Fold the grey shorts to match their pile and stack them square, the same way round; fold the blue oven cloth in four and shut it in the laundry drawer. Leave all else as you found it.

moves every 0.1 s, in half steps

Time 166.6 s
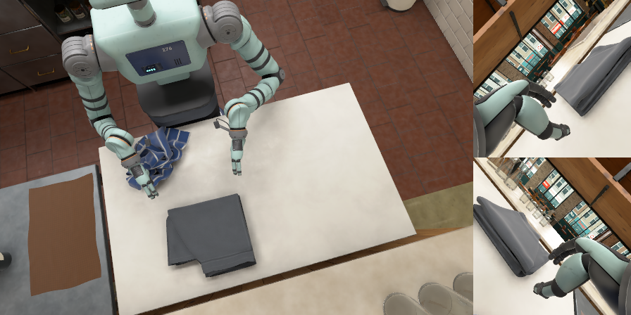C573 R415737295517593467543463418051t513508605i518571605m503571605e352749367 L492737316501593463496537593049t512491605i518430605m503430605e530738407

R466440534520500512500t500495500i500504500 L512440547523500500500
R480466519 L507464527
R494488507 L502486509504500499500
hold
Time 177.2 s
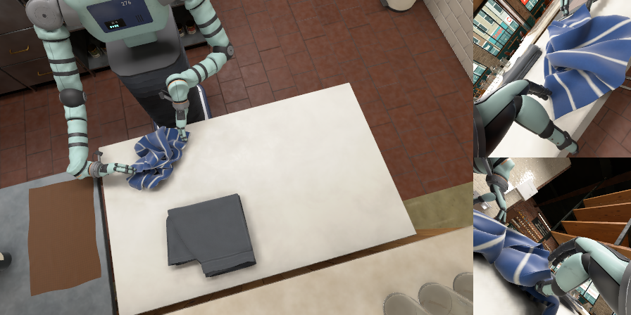C573 R385759315580560491559420493040t513514604i518566605m503566606e327735387 L434766363500600495494505600080t512511603i518410604m503410605e477744445

R506492500t500504500i500497500
R506492500t501509499i500494499m500496499
R504494501t500499500i500499500m500499500
Rt500497500i500501500
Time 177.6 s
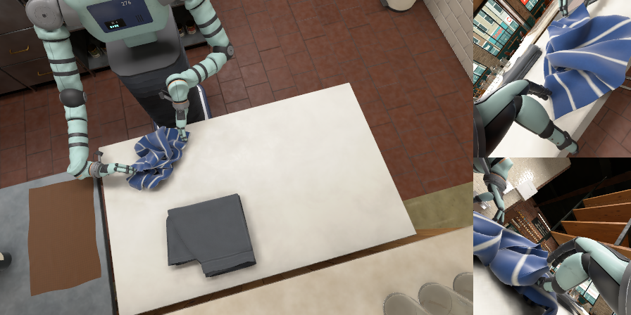C573 R386758314580560491559420493029t513520604i517561605m503563605e328735387 L434766363500600495494505600080t512511603i518410604m503410605e477744445

hold
Rt500498500
hold
hold
R503494505493494502500t500498500i500502500m500502500
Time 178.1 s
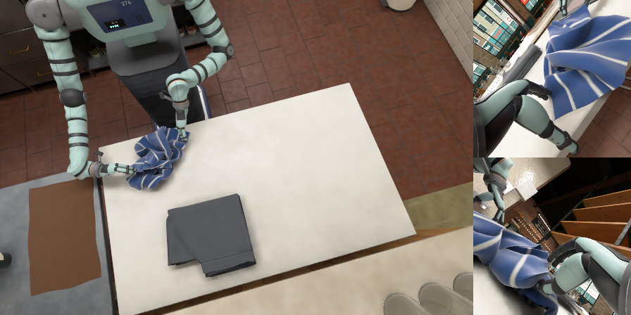C573 R387758314580560491559420494036t513515604i518563605m503564605e328735387 L434766363500600495494505600080t512511603i518410604m503410605e477744445

R504492507488490505500t500497500i500503500m500503500
R504492507484488506500t500496500i500504500m500504500
R504492507482486506500m500502500
R504492509482484506500t500496500i500504500m500503500
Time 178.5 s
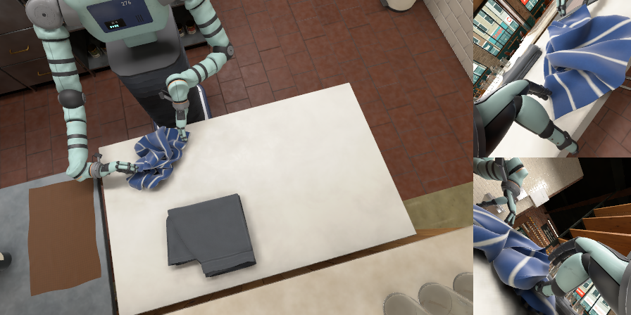C573 R388757315578562491562423510043t513511604i518567605m503567605e328733384 L434766363500600495494505600080t512511603i518410604m503410605e477744445

R504492509480482507500
R501494511477482508500i500502500
R499496510477480510500m500501500
R497498512477478510500
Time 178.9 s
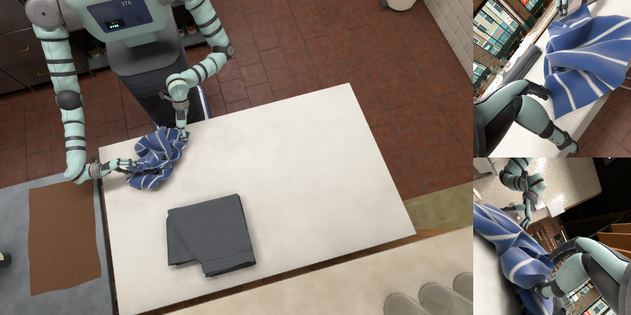C573 R388757317575566492564431532048t512509604i518570605m503569605e329729381 L434766363500600495494505600080t512511603i518410604m503410605e477744445

R499498512477480508500
R499500510479480509500
R497500510482480512500t500501500i500499500
R498500508484482512500m500499500
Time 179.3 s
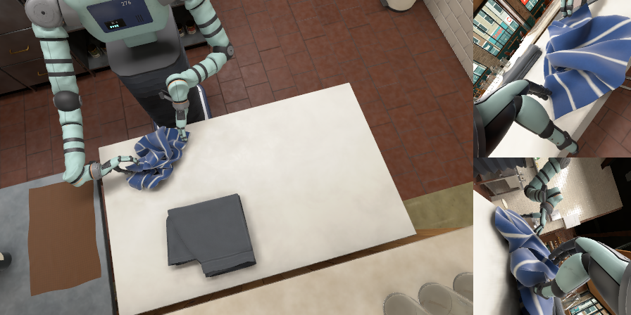C573 R387758319571570492563442551047t513509604i518569605m503569605e330725377 L434766363500600495494505600080t512511603i518410604m503410605e477744445

R498500506486484513500t500503500i500497500m500497500
R498502506488488513500t500505500i500497500m500498500
R497500505491490512500t500502500i500498500m500498500
R497498503t500505500i500497500m500498500
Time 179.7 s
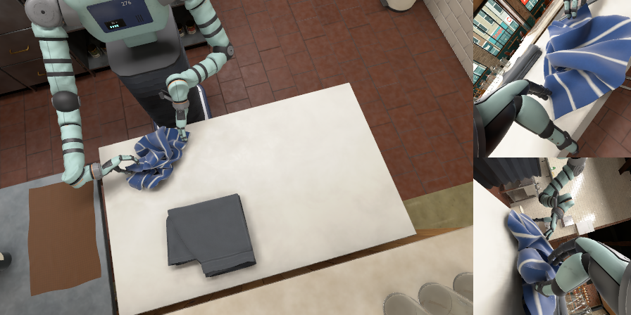C573 R386759319565575493562452561041t513513604i518567605m503567605e330723375 L434766363500600495494505600080t512511603i518410604m503410605e477744445

R499498502499498502500t500499500i500500501m500499500
Rt500499500
Ri500501500m500501500
hold
R499496504
Rt500502500i500498500m500499500
Rt501509499i500494499m500496499
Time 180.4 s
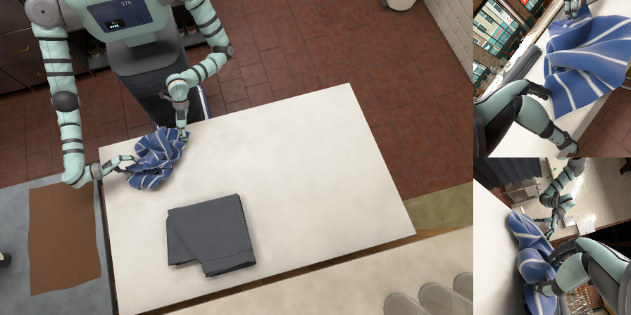C573 R386759319565576493562452562041t512512604i518566605m503567605e330722375 L434766363500600495494505600080t512511603i518410604m503410605e477744445

R499498502t500505500i500495500m500495500
R498498501t500501500i500499500m500498500
R497498503t500507499i500495500m500497500
R497498503t500501500i500498500m500498500
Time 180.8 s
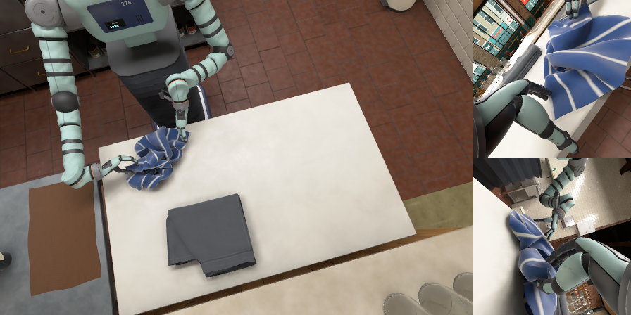C573 R386759319565575493562452562032t513518604i517561605m503563605e330722375 L434766363500600495494505600080t512511603i518410604m503410605e477744445

R498498501t500503500i500495500m500495500
R498498501t500502501i500496500m500495500
Ri500496500m500495500
R498498501t500503500i500495500m500495500
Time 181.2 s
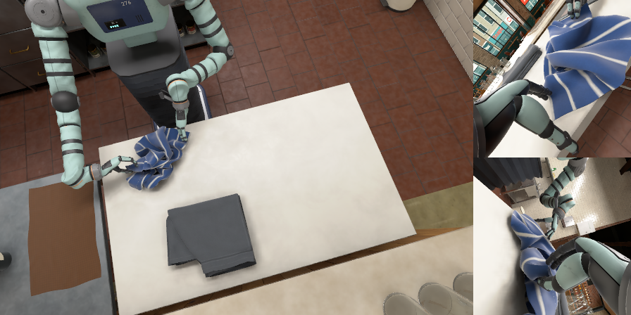C573 R385760319565575493562452562022t513521605i517556605m503557605e330722375 L434766363500600495494505600080t512511603i518410604m503410605e477744445

Rt500505500i500496500m500495500
R498496501i500495500m500495500
Rt500504500i500495500m500495500
Rt500504500i500495500m500495500
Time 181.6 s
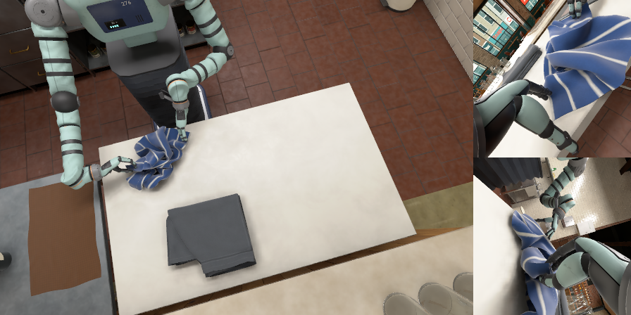C573 R385760319565575493562452562012t513526605i517550605m504551605e331721374 L434766363500600495494505600080t512511603i518410604m503410605e477744445

Rt500505500i500495500m500495500
Rt499505500i500495500m500495500
Rt499505500i500495500m500495500
R499498504t500505500i500494500m500495500
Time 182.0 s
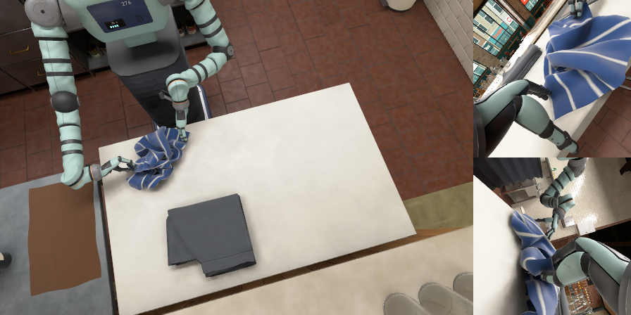C573 R385760319565576493562452562002t513531605i518545606m503545606e331721374 L434766363500600495494505600080t512511603i518410604m503410605e477744445

Rt500506500i500494499m500494500
Rt500507499i500493498m500494499
Rt501512496i499492497m500495497
Rt502526489i498484492m501490494
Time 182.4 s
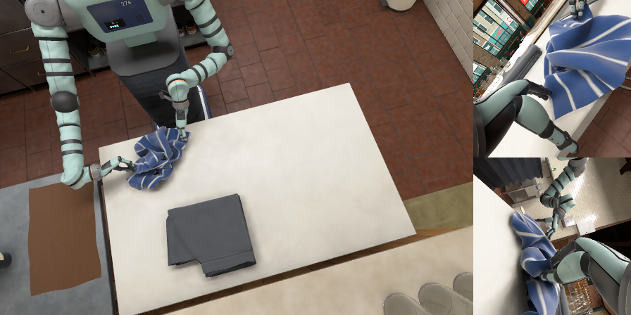C573 R385760319565576493562452562000t513530606i518543606m503543607e330721374 L434766363500600495494505600080t512511603i518410604m503410605e477744445

Rt504537481i497477487m501487492
Rt505538479i497475486m501486492
hold
hold
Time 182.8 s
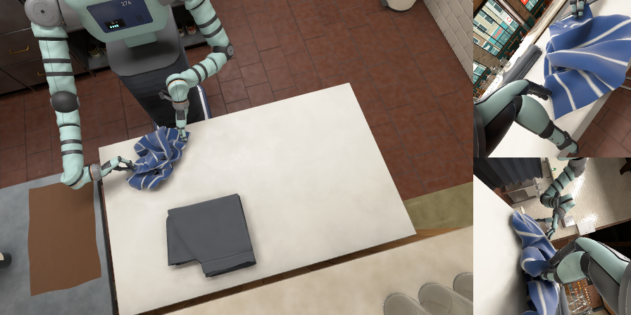C573 R385760319565575493562452562000t512531606i518542605m504543606e330721374 L434766363500600495494505600080t512511603i518410604m503410605e477744445

hold
hold
hold
hold
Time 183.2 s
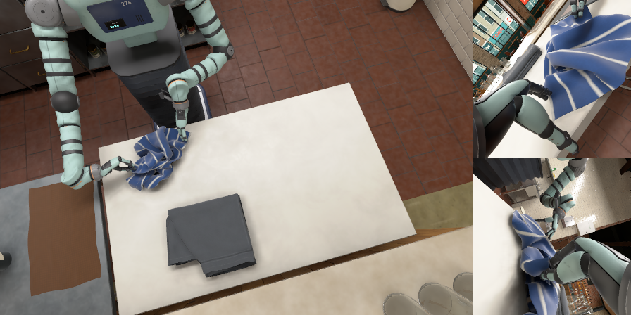C573 R385760319565576493562452562000t513531606i518541605m504541606e330721374 L434766363500600495494505600080t512511603i518410604m503410605e477744445

hold
hold
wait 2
R499494504
hold
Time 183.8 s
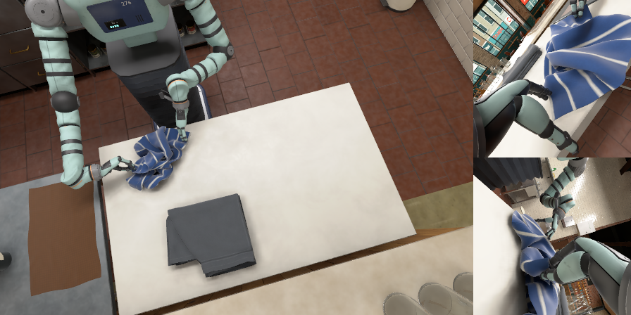C573 R385760319565576493562452562000t513531606i518541605m504541606e330722374 L434766363500600495494505600080t512511603i518410604m503410605e477744445

hold
hold
L496502501502500501500
L492506500
L490508499
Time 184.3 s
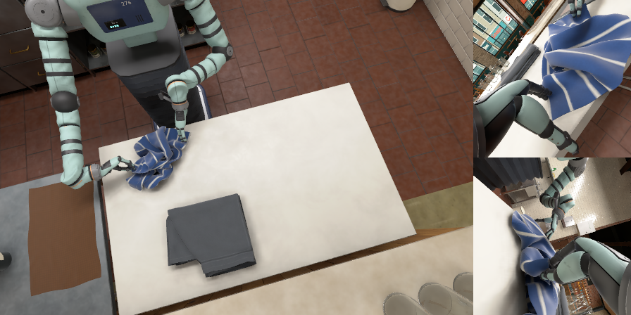C573 R385760319565576493562452562000t513531606i518541605m504541606e330722374 L433768362500600496494504600080t512511603i518410604m503410605e476744445

L490508499
hold
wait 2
L499498502
L499500502
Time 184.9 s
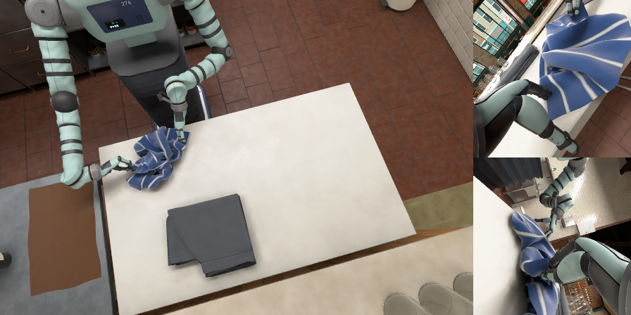C573 R385760319565576493562452562000t513531606i518541605m504541606e330722374 L432769362500600496494504600080t512511603i518410604m503410605e475745444

L499502502
hold
L501500502
L501502502
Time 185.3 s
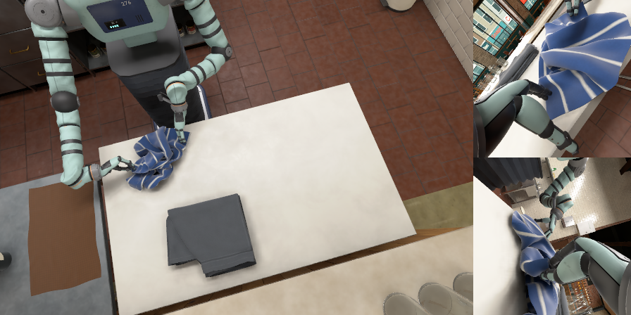C573 R385760319565576493562452562000t513531606i518541605m504541606e330722374 L432769362500600495494505600080t512511603i518410604m503410605e475745445

L499502504
L498502508m500501500
L498502514
L497500518
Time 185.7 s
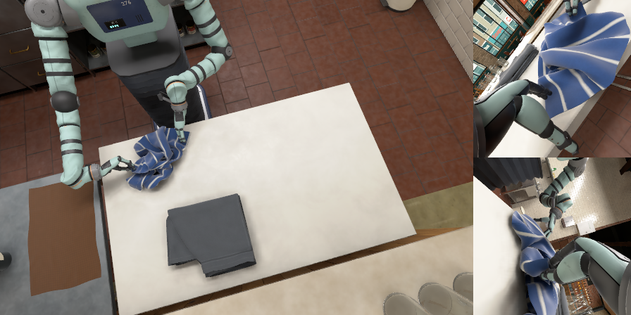C573 R385760319565575493562452562000t513531606i518541605m504541606e330722374 L432770363500600495494505600080t512511603i518410604m503408605e476745446

L496500522m501504500
L495500526m501504501
L495502528m501504501
L494502530m500504501
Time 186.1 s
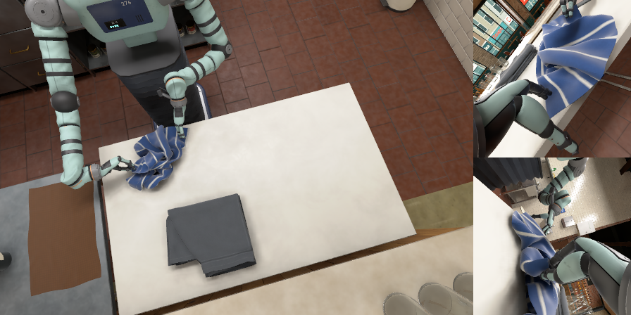C573 R385760319565575493562452562000t513531606i518541605m504541606e330722374 L431770368500600495494505600080t512511603i518410604m504408604e475746450

L494502530m500505501
L496502530
L497502528m500506501
L496502524m500506502
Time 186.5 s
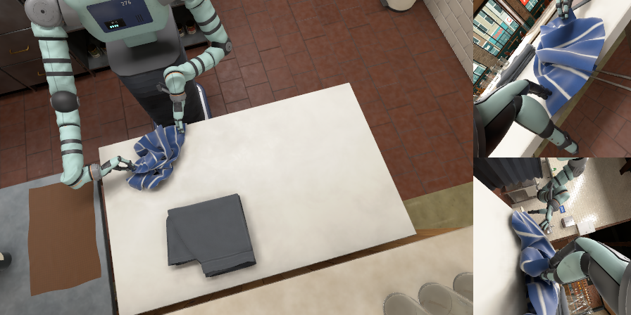C573 R385760319565575493562452562000t513531606i518541605m504541606e330722374 L430770374500600494494506600080t512511603i518410604m504409604e475748455

L497502520
L497502518m500506502
L499504512
L498504506
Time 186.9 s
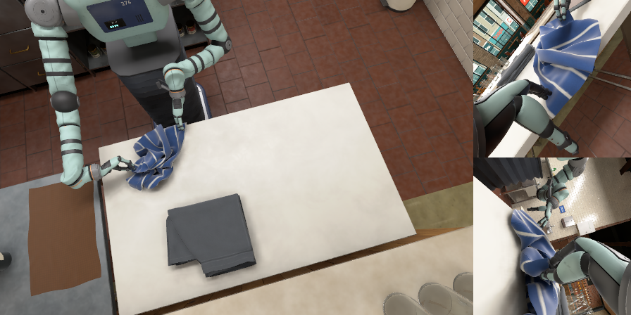C573 R385760319565575493562452562000t513531606i518541605m504541606e330722374 L429770377500600494494506600080t512511603i518410604m503409605e475748457

hold
Lm500507501
hold
Lm500508502
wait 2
L500504506
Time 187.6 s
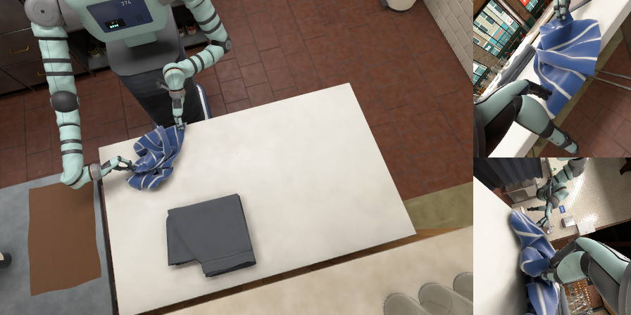C573 R385760319565575493562452562000t513531606i518541605m504541606e330722374 L429770377500600494494506600080t512511603i518410604m503410605e475748457

L499502510m501507501
L498502514
L498502516
L498502516
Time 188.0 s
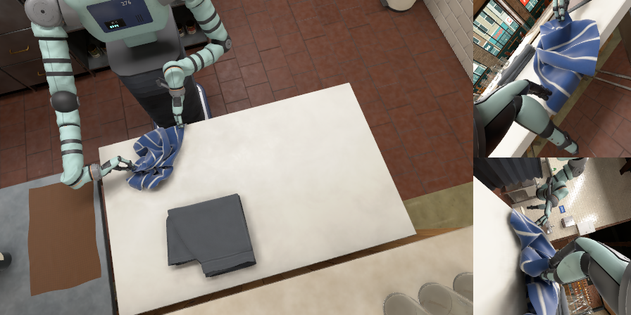C573 R385760319565575493562452562000t513531606i518541605m504541606e330722374 L429770380500600494494506600080t512511603i518410604m504412605e475748459

L496502514
L497502510
Lm500504501
L501502504
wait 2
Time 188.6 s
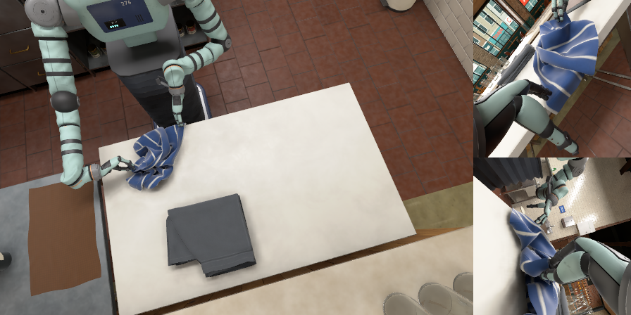C573 R385760319565575493562452562000t513531606i518541605m504541606e330722374 L428770381500600494494506600080t512511603i518410604m504412605e474749460

Lm500504501
Li500501500
L499494504496500499500
L498486506488500499500t500499500m499503501
L500484506482502499500m499499500
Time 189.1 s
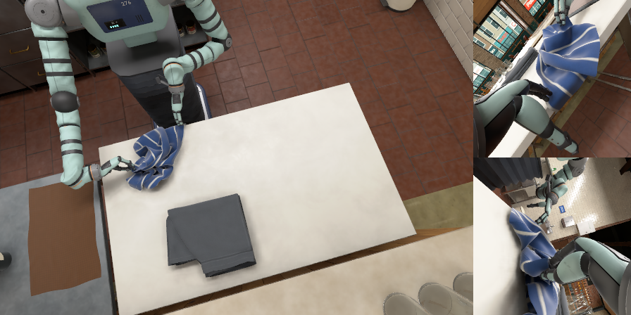C573 R385760319565575493562452562000t513531606i518541605m504541606e330722374 L428768381501599488494512599080t512510603i518412604m504415606e475749462

L500490506477504500500t500499500i500501500
L500496506475502500500m500498499
L502500507473502499500t500498501i500501501m500500499
L503502505471504499500t500499501
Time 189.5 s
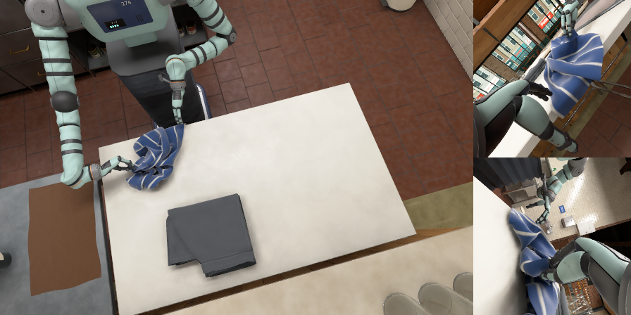C573 R385760319565576493562452562000t513531606i518541605m504541606e330722374 L429768381501595469497531595080t512509604i518412604m503413605e480747467

L505506505469506500500t500498501i500502501m500501500
L504506507467508500500e532480529
L504508507467508502500t500498500m500502500
L504508507465506501500t500495501i500502500m500501500
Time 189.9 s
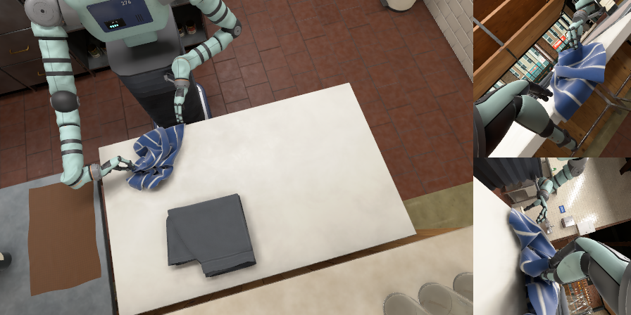C573 R385760319565576493562452562000t513531606i518541605m504541606e330721374 L430769382499585447501553585080t513507604i518414605m503414605e486743474

L504508507465506501500t500498500i500501500
L503508505465508501500t500497501i500501500m500501500e502498525
L503510503465508501500t500499500i500501500m500502500e497500518
L504510501464506503500t500497500i500502500m500501500e493502513
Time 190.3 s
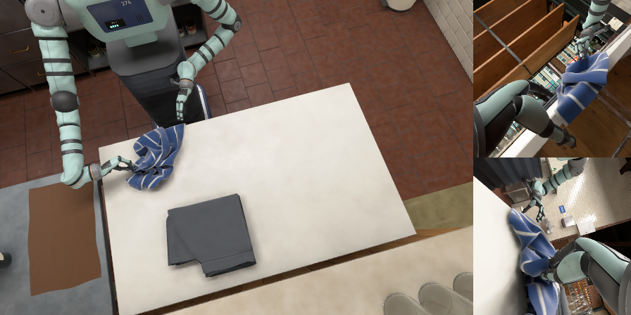C573 R385760319565576493562452562000t513531606i518541605m504541606e330722374 L430771382495570429504571570076t513504605i518416605m503415605e486742480

L502510499464506503500t500501500i500501500m500501500
L502510499467508502500t500499500i500502500m500501500
L503510497468508504500t500492501i500506501m500504500
L502508494470506504500t500498500i500502500
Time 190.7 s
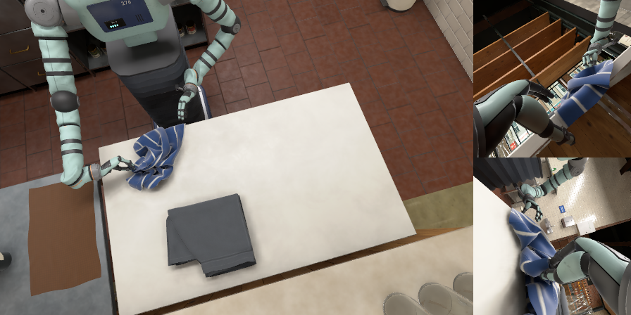C573 R385760319565576493562452562000t513531606i518541605m504541606e330721374 L431774381489547413506588547067t513499605i518420606m503418605e485743478

L502508494470506504500t500495500i500504500
L503508495472506503500t500504499i500498499
L502508494476506504500t500501500i500501500m500501500
L502508494480506505500t500494500i500505500m500504500
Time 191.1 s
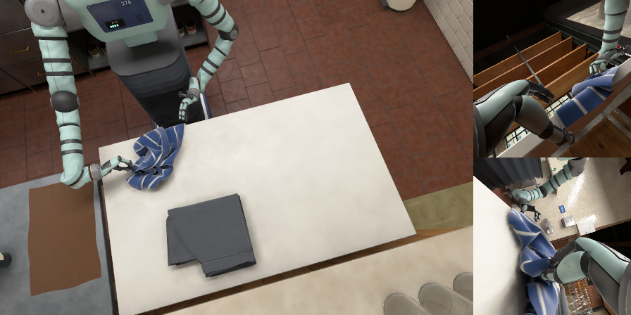C573 R385760319565576493562452562000t513531606i518541605m504541606e330721374 L431775379483529406505596528067t513500605i518421605m503420605e483745472

L502506494482504504500t500501500i499500500m501500500
L501502498489502501500t500496500i500503500m500502500
Lt500503499i500497500m500499500
hold
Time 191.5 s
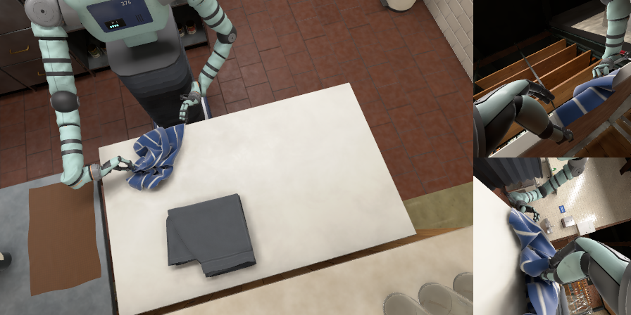C573 R385760319565576493562452562000t513531606i518541605m504541606e330721374 L431776378481522404504598522063t513498605i518423606m503422605e480746469

hold
hold
L499496498
L498496493
L499496489
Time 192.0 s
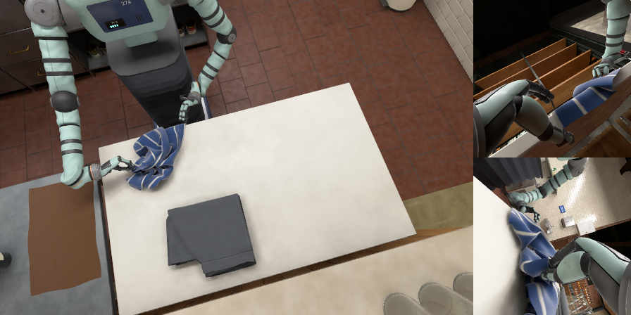C573 R385760319565576493562452562000t513531606i518541605m504541606e330721374 L431776377482522404504597522066t512500604i518421606m503421605e480746468

L499496489500498500500
L498496491
L498496491
L496496491
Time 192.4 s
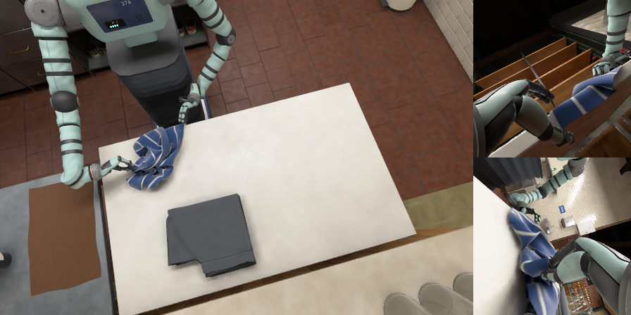C573 R385760319565576493562452562000t513531606i518541605m504541606e330721374 L431776375482522404504597522066t512500604i518421606m503421605e479747467

L496496491m500501500
L498496491i500501500
L498496491
L498496491t500499500
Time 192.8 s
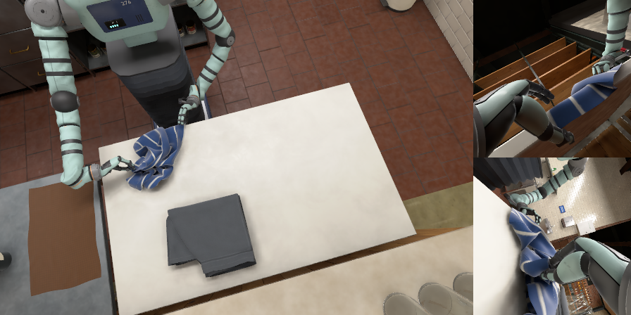C573 R385760319565576493562452562000t513531606i518541605m504541606e330721374 L430775372482522404504597522065t512500604i518422606m504422605e479747465

L498496491
L499496489
L499496489
L498496491
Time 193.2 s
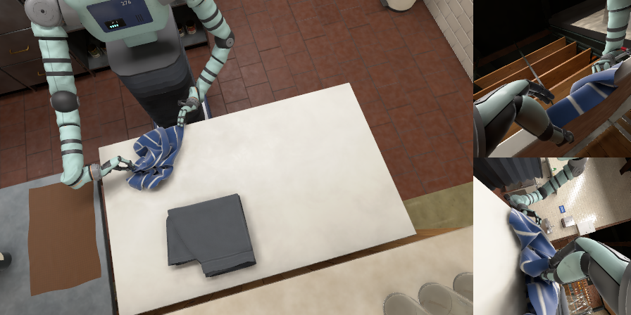C573 R385760319565576493562452562000t513531606i518541605m504541606e330721374 L430775370482522404504597522064t513499604i518422606m504422605e478747463

L496498491
L496498491
L498496493t500499500i500501500m500501500
L499494496
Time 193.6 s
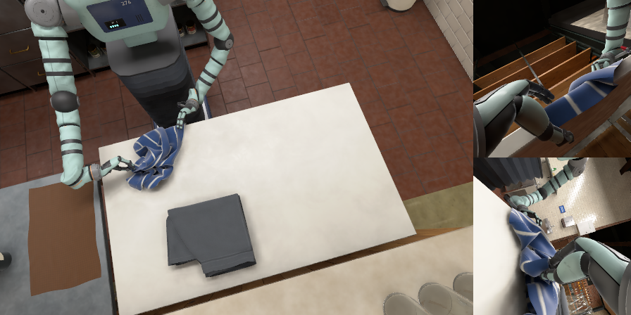C573 R385760319565576493562452562000t513531606i518541605m504541606e330721374 L429775367482522404504597522064t513499604i518422606m504422605e477747461

L499492498t500498500i500502500m500502500
L499490502t500495500
L498488506t500497500m500502500
L497490510t500497500
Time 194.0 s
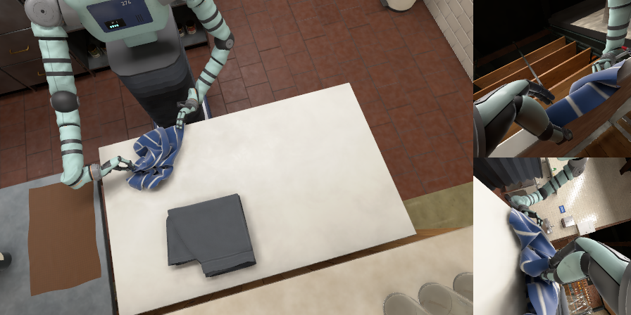C573 R385760319565576493562452562000t513531606i518541605m504541606e330721374 L429774367482523404504597522059t513496604i518424606m504424605e478747461

L499494512t500491500i500505500m500504500
L498496514t500498500i500501500m500502500
L498496514t500499500m500501500
L499494512t500502500i500501500m500501500
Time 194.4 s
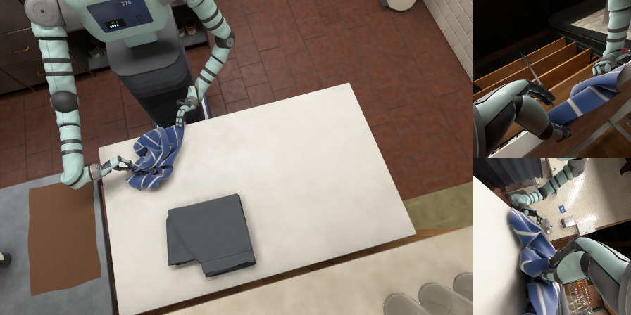C573 R385760319565576493562452562000t513531606i518541605m504541606e330721374 L428773369482523404504597522053t513492604i518426606m504427605e479747463

L499494512t500499500i500503500m500504500
L499492512t500498500
L499492510i500504500
L497490510t500492500i500504500m500502500
